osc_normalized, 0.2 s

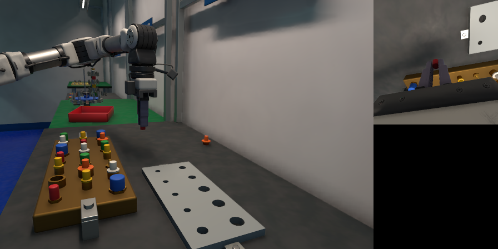R 669 -193 105, 0 -1 -100, -2 -100 1, 14. Base. Camera 473 -845 256, 44 87 -23, 89 -45 3

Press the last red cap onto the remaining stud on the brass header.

[-0.203, -0.216, -0.005, 0.005, -0.007, -0.018, 1.00, 0.000, 0.000, 0.000]
